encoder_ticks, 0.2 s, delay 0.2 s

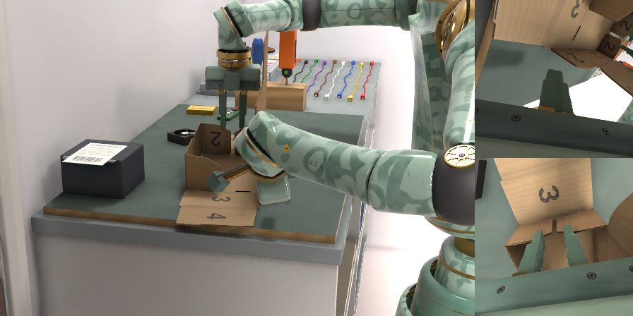R joints 96 28 -86 96 120 -111 10, 520 -103 92, 1 0 -100, -100 -7 -1, 28. L joints 24 67 -26 120 127 -70 -120, 406 205 66, 5 -79 -61, 25 -58 78, 0. Torso joints 233. Base. Camera 298 1299 478, 14 -94 -31, -99 -15 1
3136,2361,1067,3141,3409,784,2163,28,2324,2805,1755,3409,3498,1253,678,0,233,0,0,2048

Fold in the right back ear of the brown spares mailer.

3124,2357,1063,3131,3398,788,2155,30,2407,2684,1674,3399,3360,1203,684,0,232,0,0,2048
